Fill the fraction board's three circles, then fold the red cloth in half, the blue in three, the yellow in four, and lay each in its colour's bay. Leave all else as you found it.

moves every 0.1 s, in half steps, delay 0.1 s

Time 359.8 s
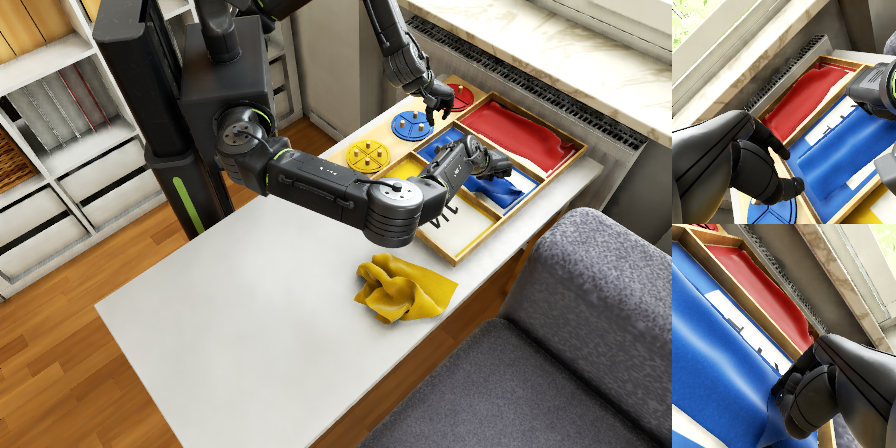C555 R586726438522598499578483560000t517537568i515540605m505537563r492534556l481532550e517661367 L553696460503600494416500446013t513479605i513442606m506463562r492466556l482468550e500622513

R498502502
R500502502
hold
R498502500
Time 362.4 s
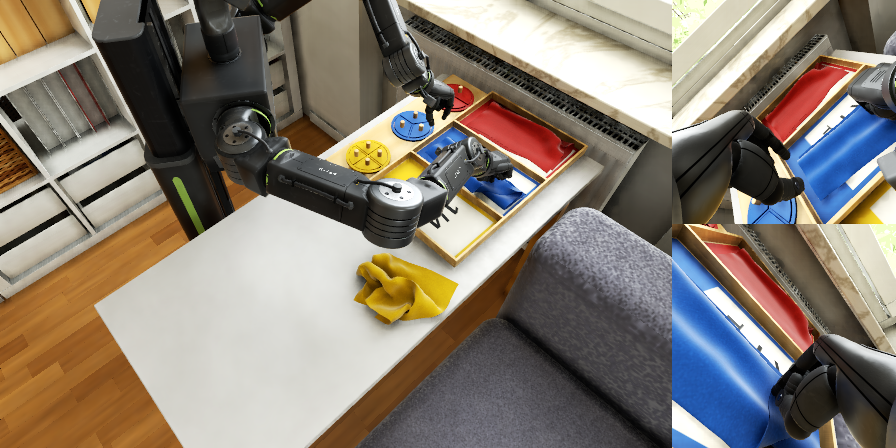C555 R586727438522598499578483560000t517537568i514540605m505537563r492534556l481532550e517662367 L553696460503600494416500446013t513479605i513442606m506463562r492466556l482468550e500622513

R503500492
R503502492
R504502491
R503500492
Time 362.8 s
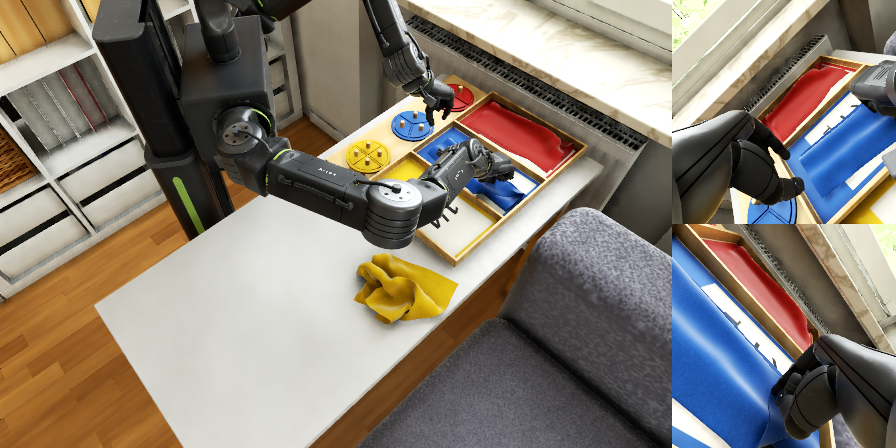C555 R587727437522598499578483560000t517537568i514540605m505537563r492534556l481532550e517662367 L553696460503600494416500446013t513479605i513442606m506463562r492466556l482468550e500622513

R503500492
R503500494
hold
hold
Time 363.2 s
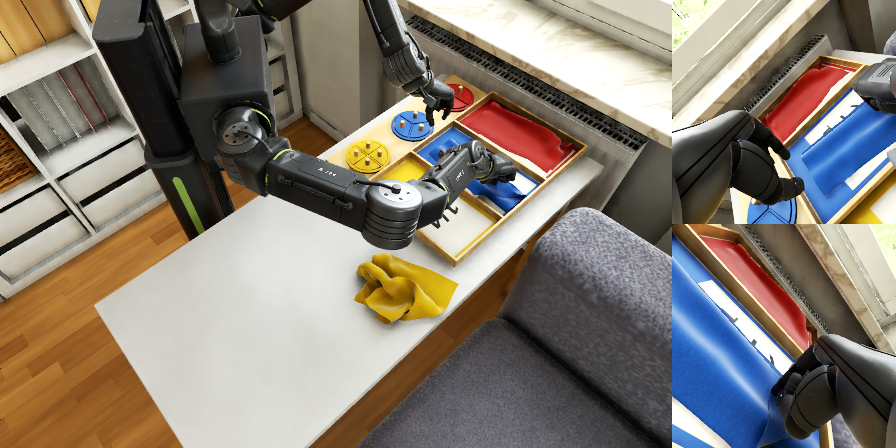C555 R588727436522598499578483560000t517537568i514540605m505537563r492534556l481532550e517662366 L553696460503600494416500446013t513479605i513442606m506463562r492466556l482468550e500622513

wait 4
R499502504
R499500506
R498500510
R498500512
R496500513
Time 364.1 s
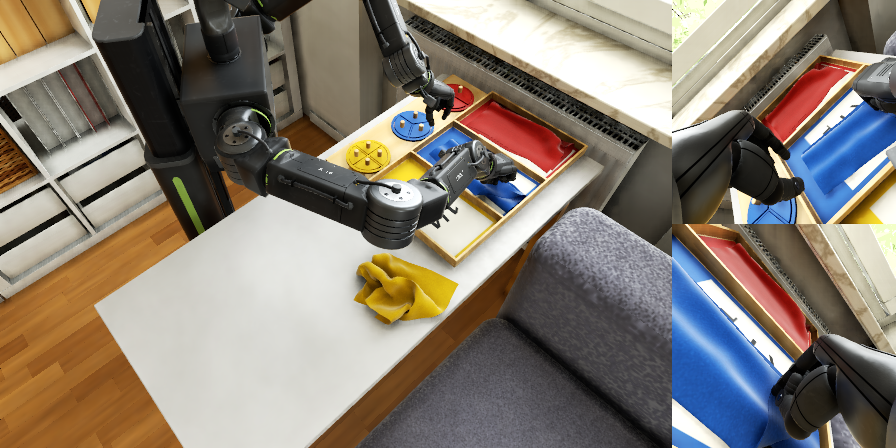C555 R588727436522598499578483560000t517537568i514540605m505537563r492534556l481532550e517662367 L553696460503600494416500446013t513479605i513442606m506463562r492466556l482468550e500622513

R496500513
R496500513
R497500516i500501500
R497500516
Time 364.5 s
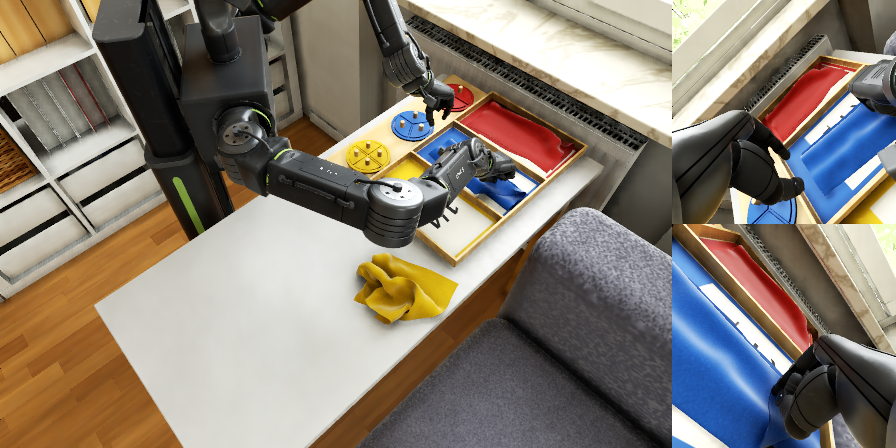C555 R588727437522598499579483559000t517537568i514540605m505537563r492534556l481532550e517662367 L553696460503600494416500446013t513479605i513442606m506463562r492466556l482468550e500622513

R497500516
R496500513
R496502509i500500499
R497502508i500499499
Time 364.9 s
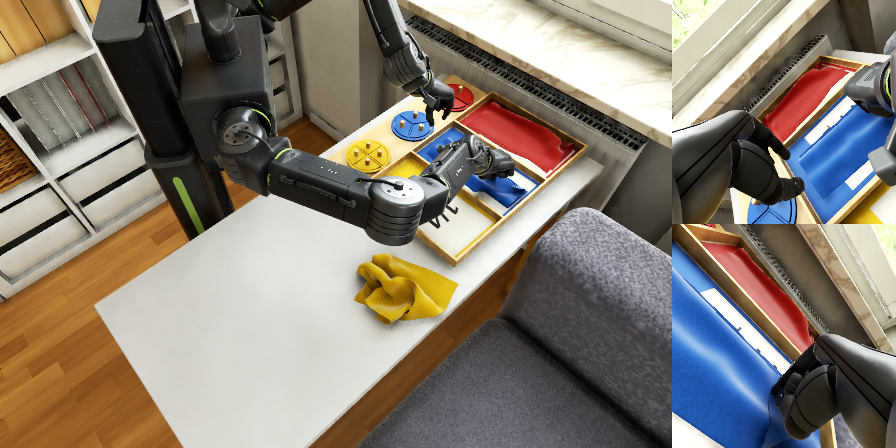C555 R588727439522598499578483560000t517537568i514540604m505537563r492534556l481532550e518662369 L553696460503600494416500446013t513479605i513442606m506463562r492466556l482468550e500622513

Ri500498499
hold
Ri500497499
Ri501495498
Ri501494498
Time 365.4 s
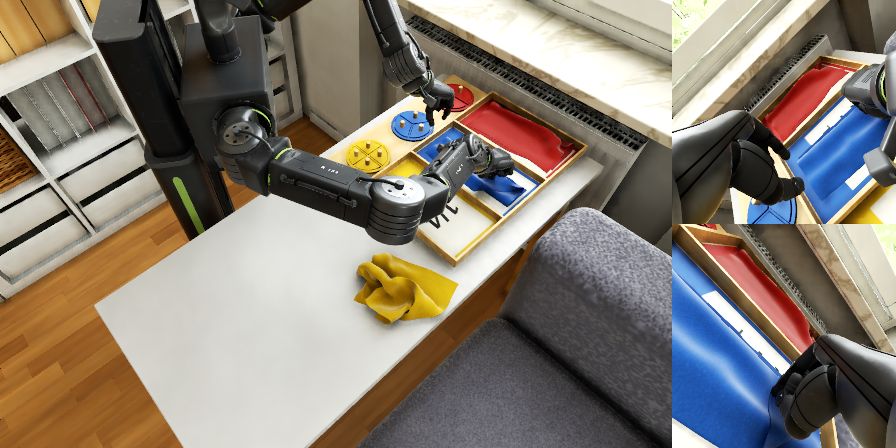C555 R587727440522598499578483560000t517537568i515539603m505537563r492534556l481532550e518662369 L553696460503600494416500446013t513479605i513442606m506463562r492466556l482468550e500622513

Ri501494498
Ri501495498
hold
hold
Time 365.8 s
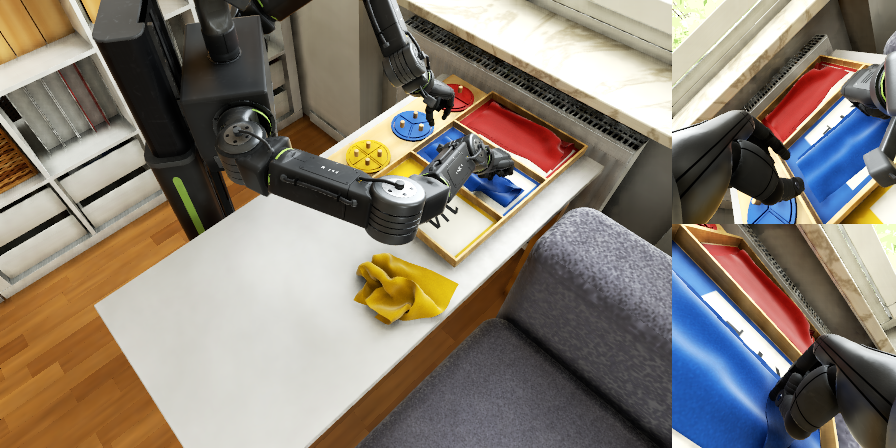C555 R587727440522598499578483560000t517537568i516532601m505537563r492534556l481532550e518662369 L553696460503600494416500446013t513479605i513442606m506463562r492466556l482468550e500622513

Ri500498499
Ri500497498
Ri500499500
Ri500498499
Ri500500499
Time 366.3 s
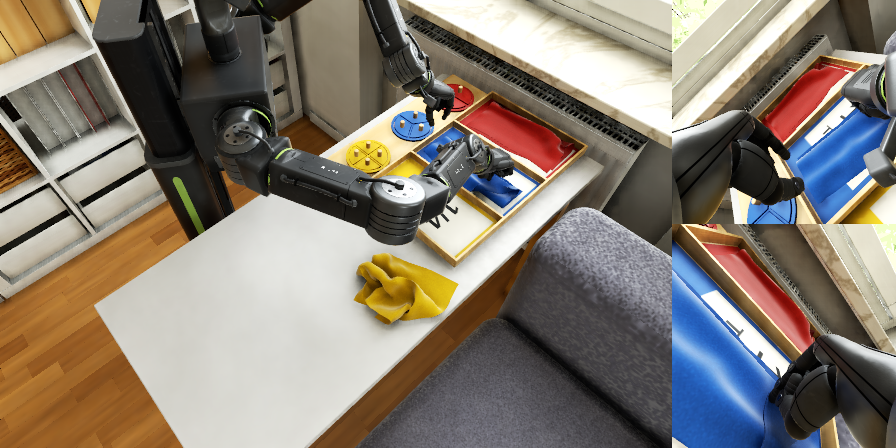C555 R587727440522598499578483560000t517537568i516530600m505537563r492534556l481532550e518662369 L553696460503600494416500446013t513479605i513442606m506463562r492466556l482468550e500622513

Ri500499499
Ri499502501
Ri499503502
Ri499502501 L498500502500502500500
L501506504500506500500
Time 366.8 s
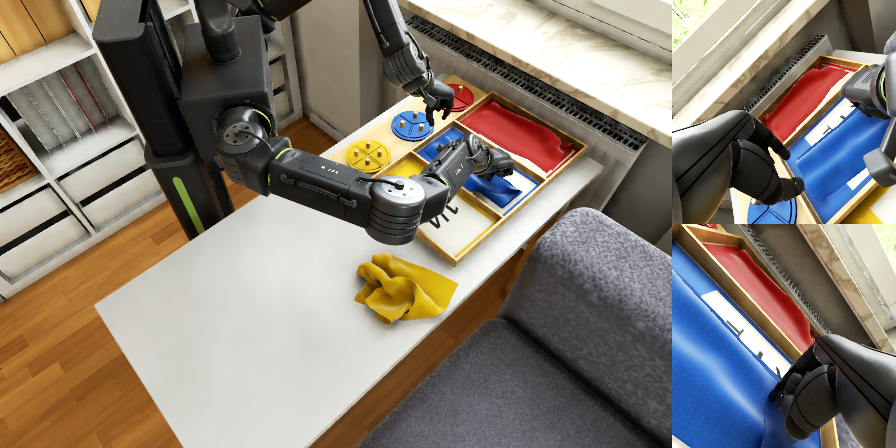C555 R587727440522598499578483560000t517537568i516531600m505537563r492534556l481532550e518662369 L553696460503600494416500446013t513479605i513442606m506463562r492466556l482468550e500622513

Ri499502501 L507514507502512498500
L514524511502522498500
Ri498503501 L520536514504532499500
Ri498503501 L525544517505540497500e518538536
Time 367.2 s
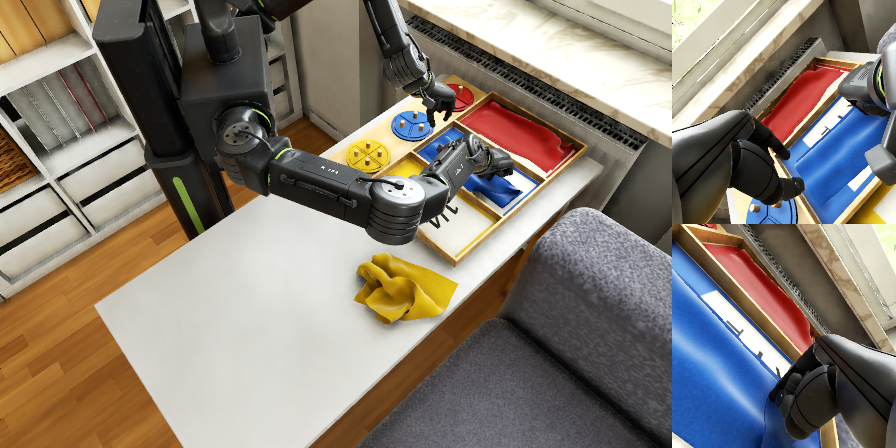C555 R587727440522598499578483560000t517537568i516532601m505537563r492534556l481532550e518662369 L554699461503600495412501452013t513479605i513442606m506463562r492466556l482468550e501623514

L529548517507546497500e522552547
L531552520507548497500e525564555
L531552520507548497500e524572557
L531552520505548495500e520574558
